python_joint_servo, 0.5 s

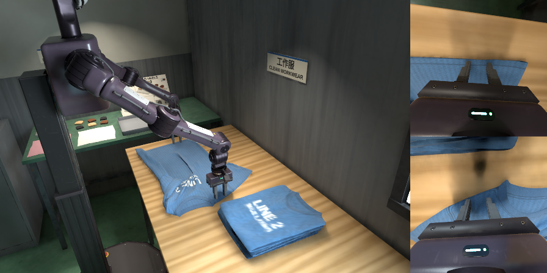R joints 48 22 -78 36 -55 -17 2, 520 -254 14, 0 0 -100, -100 -4 0, 35. L joints 49 32 -80 35 -54 -8 -1, 504 366 17, 0 0 -100, 100 3 0, 36. Torso joints 945. Base. Camera 98 -1240 842, 31 84 -44, 92 -38 -6
right.servo_j([0.846, 0.390, -1.363, 0.627, -0.955, -0.288, 0.033])
right.gripper.move(0.035)
left.servo_j([0.847, 0.559, -1.404, 0.602, -0.935, -0.134, -0.025])
left.gripper.move(0.036)
torso.move(0.945)
base.move(0.000, 0.000, 0.000)

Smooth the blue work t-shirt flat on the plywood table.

right.servo_j([0.847, 0.368, -1.367, 0.584, -0.947, -0.275, 0.015])
left.servo_j([0.849, 0.538, -1.408, 0.564, -0.931, -0.122, -0.037])
